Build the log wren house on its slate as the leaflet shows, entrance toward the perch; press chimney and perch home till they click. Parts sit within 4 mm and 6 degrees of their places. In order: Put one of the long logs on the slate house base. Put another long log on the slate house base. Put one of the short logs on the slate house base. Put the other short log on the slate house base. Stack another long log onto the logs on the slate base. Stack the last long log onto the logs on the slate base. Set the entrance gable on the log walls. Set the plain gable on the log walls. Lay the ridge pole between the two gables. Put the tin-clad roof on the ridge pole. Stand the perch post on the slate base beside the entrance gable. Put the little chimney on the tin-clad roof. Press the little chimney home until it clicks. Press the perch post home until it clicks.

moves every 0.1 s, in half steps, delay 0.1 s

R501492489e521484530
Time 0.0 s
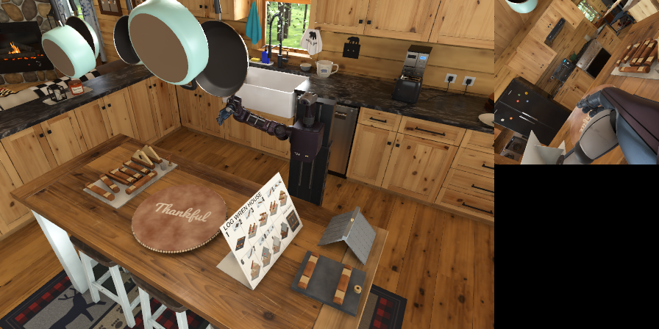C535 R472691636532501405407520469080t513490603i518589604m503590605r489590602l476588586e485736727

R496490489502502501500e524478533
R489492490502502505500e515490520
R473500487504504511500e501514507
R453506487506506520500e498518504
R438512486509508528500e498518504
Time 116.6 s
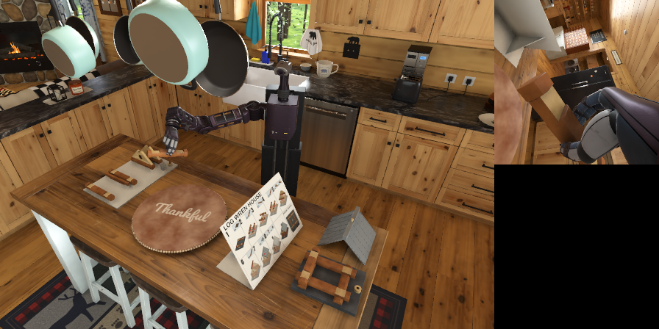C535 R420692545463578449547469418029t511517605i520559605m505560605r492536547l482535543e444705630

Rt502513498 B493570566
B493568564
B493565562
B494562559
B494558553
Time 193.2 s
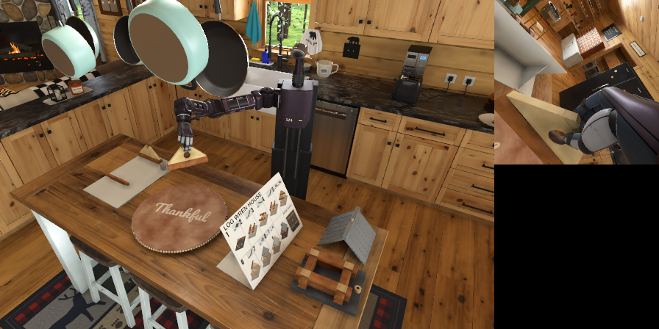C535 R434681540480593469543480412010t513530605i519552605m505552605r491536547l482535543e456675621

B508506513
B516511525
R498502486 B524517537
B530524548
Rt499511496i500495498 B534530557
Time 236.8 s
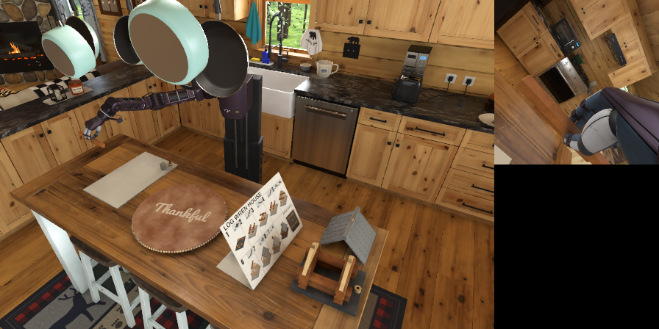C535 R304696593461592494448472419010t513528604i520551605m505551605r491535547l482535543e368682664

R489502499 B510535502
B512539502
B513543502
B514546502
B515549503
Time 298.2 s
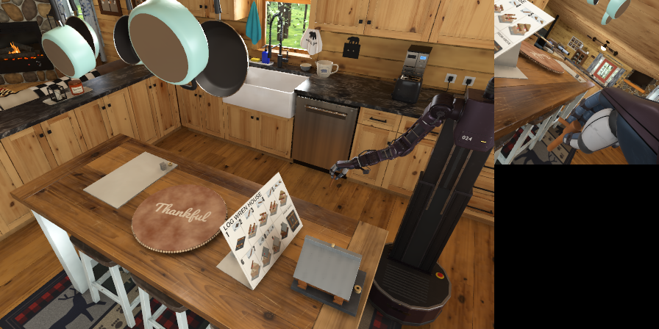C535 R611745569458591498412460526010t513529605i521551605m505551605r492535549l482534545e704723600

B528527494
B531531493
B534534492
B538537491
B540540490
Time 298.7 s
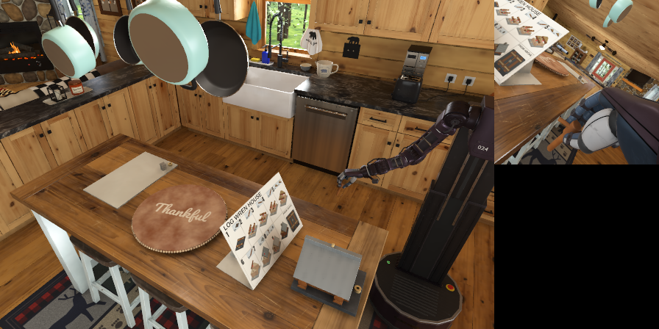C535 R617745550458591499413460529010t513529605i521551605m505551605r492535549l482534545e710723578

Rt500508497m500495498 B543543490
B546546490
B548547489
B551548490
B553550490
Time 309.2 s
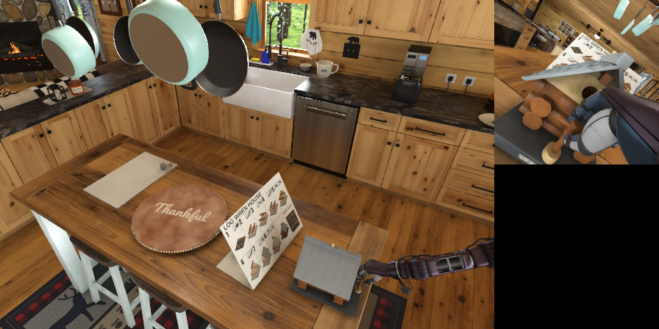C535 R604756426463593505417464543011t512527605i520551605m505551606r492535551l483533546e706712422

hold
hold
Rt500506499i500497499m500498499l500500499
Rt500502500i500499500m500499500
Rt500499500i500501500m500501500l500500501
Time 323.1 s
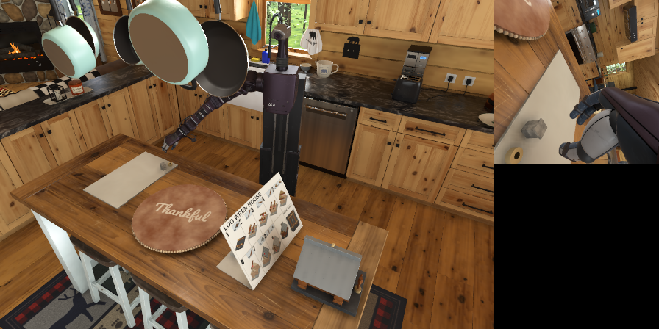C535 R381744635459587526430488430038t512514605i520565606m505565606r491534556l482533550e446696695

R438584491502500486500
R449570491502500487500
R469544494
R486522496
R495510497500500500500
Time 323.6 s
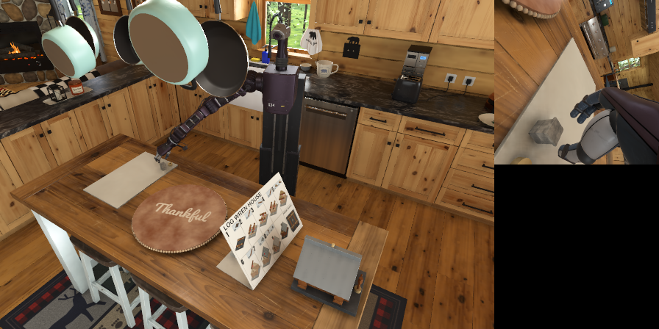C535 R372757634466590528429495430039t512513605i520565606m505566606r491534556l482533550e442697685

hold
hold
hold
hold
R493510497
R491514496
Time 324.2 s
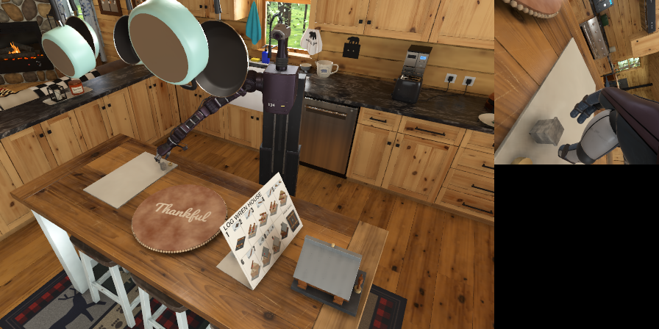C535 R372757635466590528429494430039t512513605i520565606m505566606r491534556l482533550e442697684

hold
R491510496
R493508497
hold
hold
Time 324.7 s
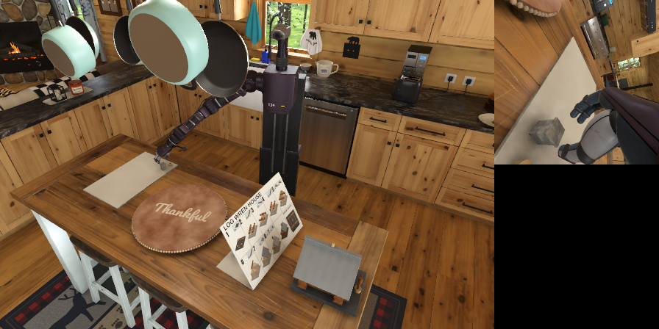C535 R371758634465590528429494430039t512513605i520565606m505566606r491534556l482533550e442698683

R495522497
R495536497501500498500
R493546497
R493546497
R493542497
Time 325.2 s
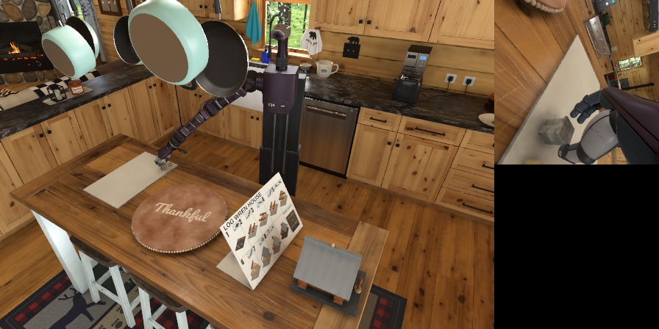C535 R371764634466590528429495430039t512513605i520565606m505566606r491534556l482533550e443701680

R495538497
R495526497
hold
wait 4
R494508499
hold
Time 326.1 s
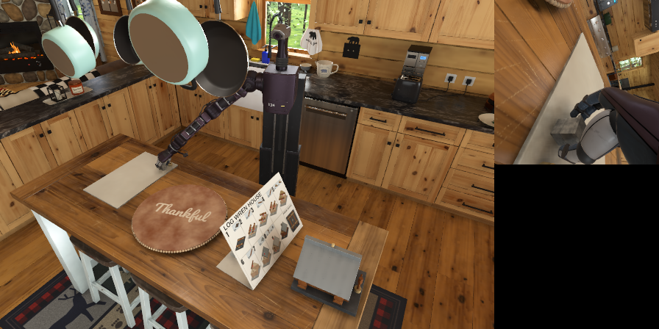C535 R371768634466590528429495430039t512513605i520565606m505566606r491534556l482533550e444703678

hold
hold
Rt501508500i500494500m500494500
hold
Rt500508500i500494500m500494500
Rt500506500i500494500m500494500
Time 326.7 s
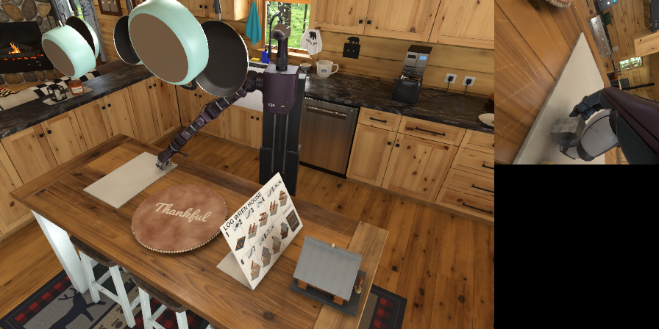C535 R371768635466590528429495430026t513521605i520560606m505560606r491534556l482533550e444703678

Rt500505500i500494500m500494500
Rt500500499i500498499m500496499
R495508497t500506498i499497499m500498498r500500499
Rt501512497i499496499m500497498r500500498l501501498
Rt501515496i499495499m500496498
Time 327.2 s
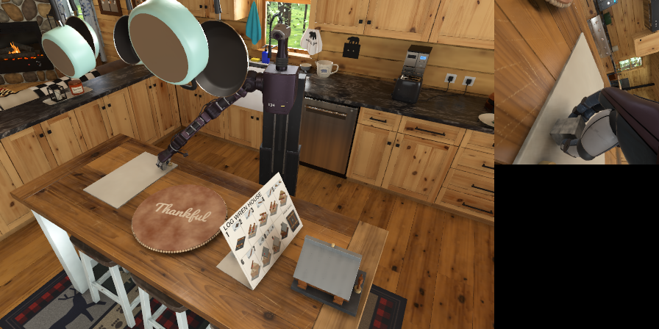C535 R371768635466590528429495430022t513522605i520557605m505557605r491534555l482533549e444703678

Rm500495498r500500497
R493500497i499493498m500494498l501500498
R494486495t501512497r500500498
R495464491500498500500r500500498l500500498
R497440483500494500500
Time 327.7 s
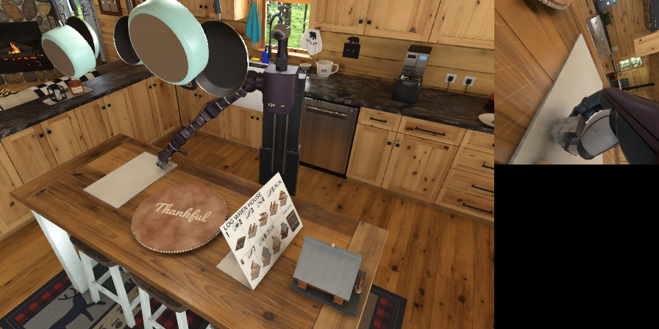C535 R372764634466590528429495430021t513523605i520557605m505557605r491534552l482533546e443701680

R500426462499486502500r500500498l500500498
R503428437499476502500
R506436417499468502500r500501498l500501498
R508440409501464503500
R508438404498464504500
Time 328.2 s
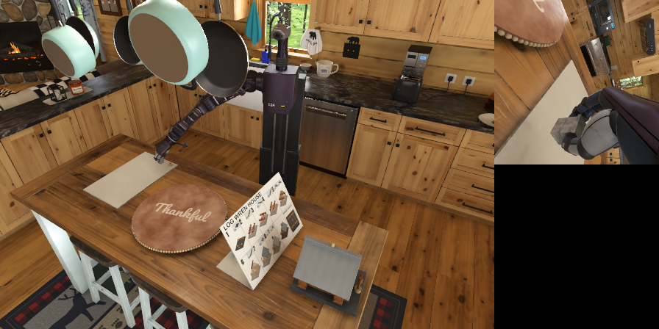C535 R374745619458589520446493416021t513523605i520557605m505557605r492535549l482534544e436691682

R507438406498464504500r500501498l500501499
R506436408498462504500
R506436408499462502500
R504438407499464502500
R502436406498464504500
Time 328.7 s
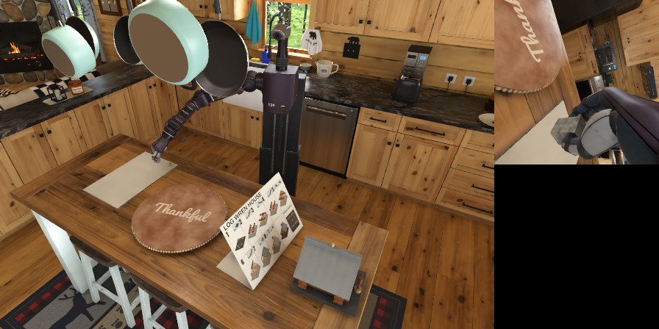C535 R377727596451587505475492403021t513523605i520557605m505557605r492536547l482535543e429681673

R504436407498464504500
R502436410498464504500
R502438412499464502500
R502436410498464504500
R503434409498462504500
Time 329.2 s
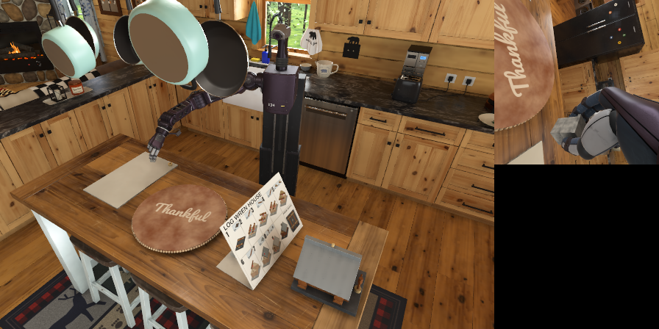C535 R380710574450586488507491401021t513523605i520557605m505557605r492536547l482535543e427679657

R503434409498462504500
R502442417498468504500
R498454435498476504500
R494472457498484504500
R492488479
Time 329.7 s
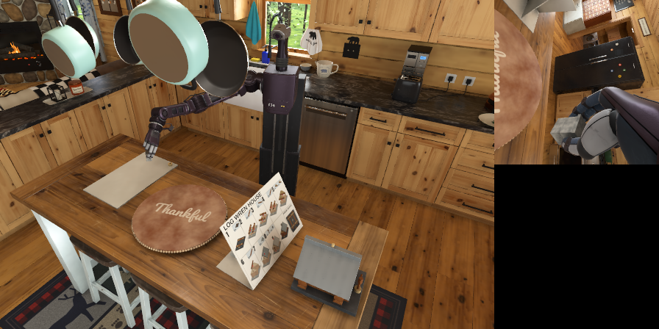C535 R383696556452584475532490406021t513523605i520557605m505557605r492536547l482535543e429674638

hold
hold
hold
B500501501
B501507509
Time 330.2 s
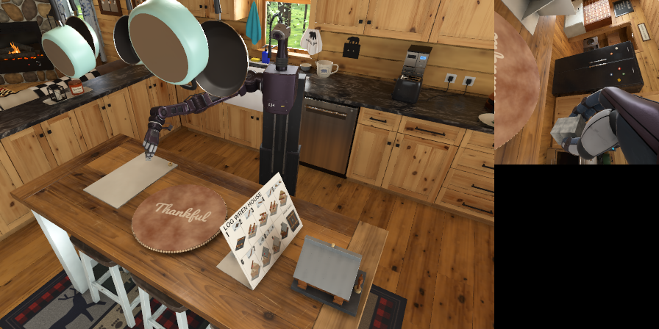C535 R383696555452584474533490406021t513523605i520557605m505557605r492536547l482535543e430674638

B503520524
B504534540
R502502490502500501500 B506546552
R504498502 B510557558
R503496512 B510561564
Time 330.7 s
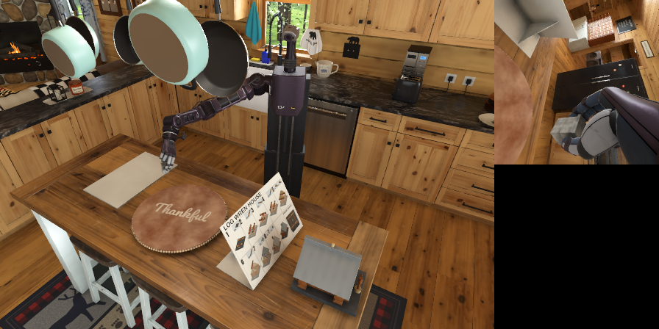C535 R419697524457584467547490412021t513523605i520557605m505557605r492536547l482535543e452675616

B506557567
R496508489 B502550565
B502540554
B502528538
R478506494 B501515521
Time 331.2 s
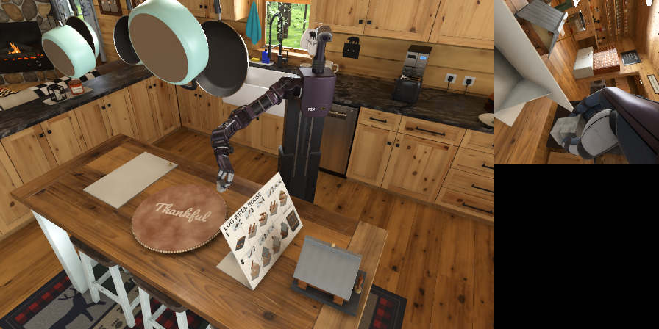C535 R477696494464584459564491424021t513523605i520557605m505557605r492536547l482535543e490675589

R482504491 B502506511
B511506516
R492504485 B524512532
B536519548
B545524559
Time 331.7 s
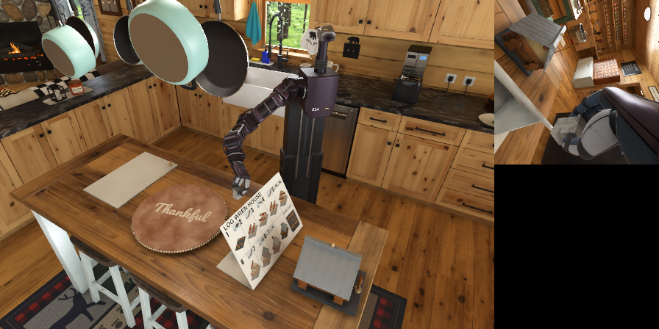C535 R498696477469584455572490431021t513523605i520557605m505557605r492536547l482535543e505674570

B550528566
R493502492 B550528567
B546526563
B540522555
B531517543
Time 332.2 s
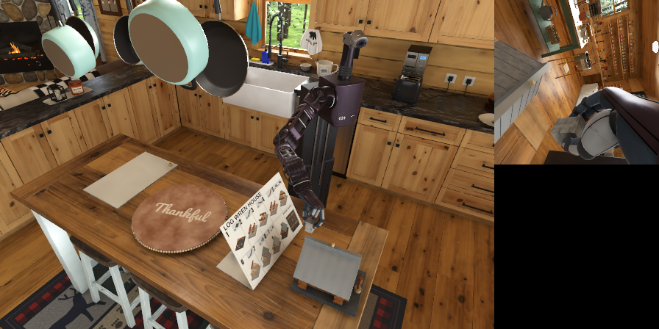C535 R562696437479584450586491449021t513523605i520557605m505557605r492536547l482535543e544674531

R494504495 B519511527
hold
hold
hold
hold
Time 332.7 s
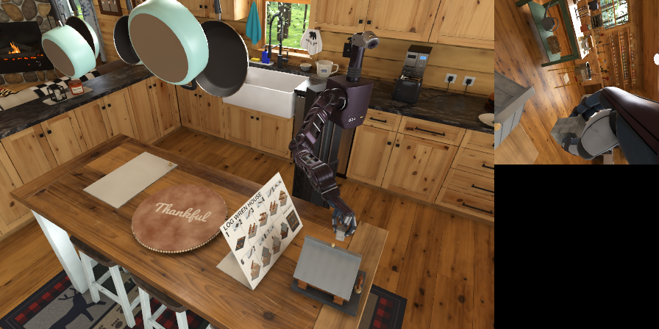C535 R574696433482584448588490453021t513523605i520557605m505557605r492536547l482535543e553674525

R508506484
hold
hold
hold
R494530508507500499500
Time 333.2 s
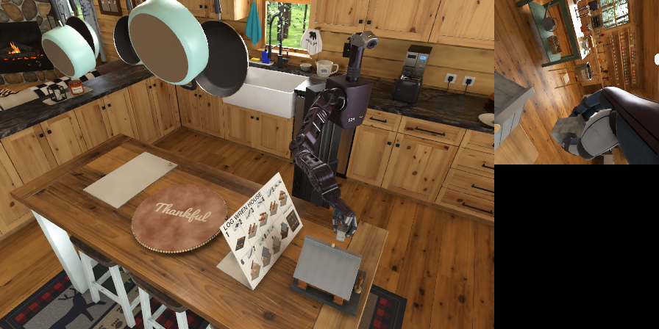C535 R576696432482584449588491453021t513523605i520557605m505557605r492536547l482535543e553674525

R496560522514500498500
R495582533520502496500
R491584533520502496500
R492564521512500497500
R494540504507500499500
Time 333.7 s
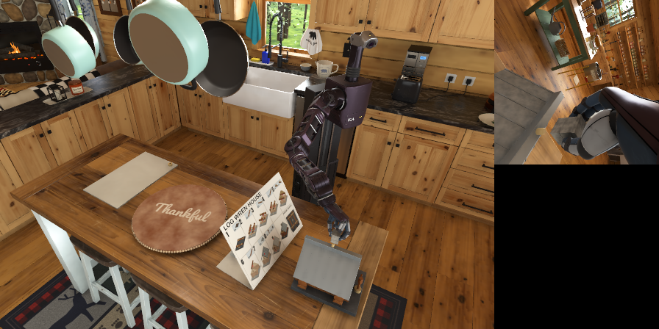C535 R575712442483590460588495452021t513523605i520557605m505557605r492536547l482535543e549680530

R496518494
hold
R496504489
hold
hold
hold
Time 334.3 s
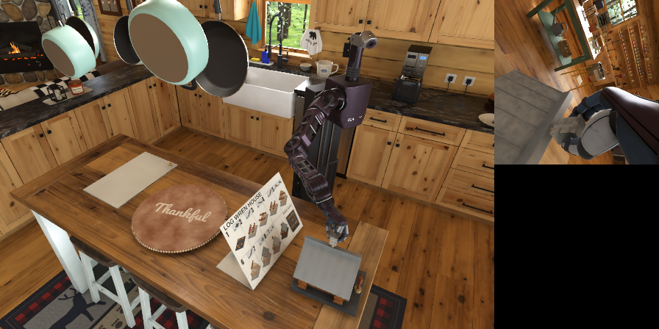C535 R575714442483591461587495452021t513523605i520557605m505557605r492536547l482535543e550681530

Rm500495499r500501499
R497504488
hold
hold
hold
R495512491496500498500
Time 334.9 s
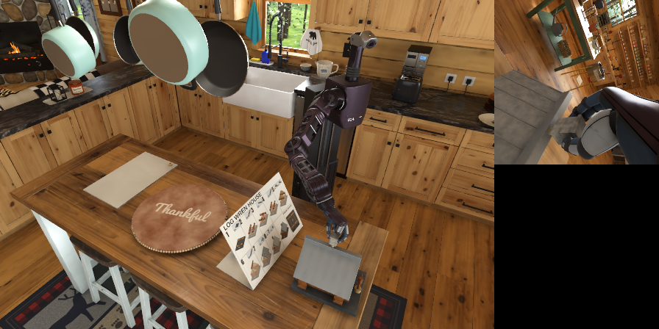C535 R575714442483591461587495452021t513523605i520557605m505557605r492536547l482535543e550681529

R495518491494502499500
hold
hold
hold
R496510489
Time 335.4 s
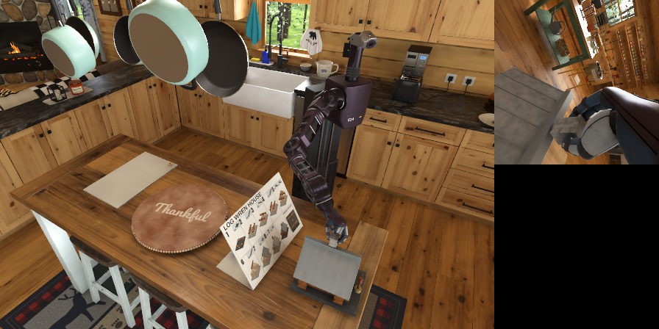C535 R575715442483589459587494451021t513523605i520557605m505557605r492536547l482535543e549682531

R496514489
R496516489500498500500
R495516491
hold
hold
